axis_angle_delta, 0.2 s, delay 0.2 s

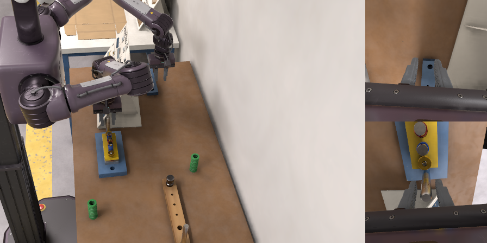R 285 75 108, 0 0 -100, -100 -1 0, 34. L 536 283 151, 0 0 -100, -100 0 0, 29. Base. Camera 224 -1217 1401, 20 68 -70, 98 -20 8

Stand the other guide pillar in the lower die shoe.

right position: 0.0 0.0 3.8
left position: 0.0 0.0 0.0
base: 0.0 0.0 0.0
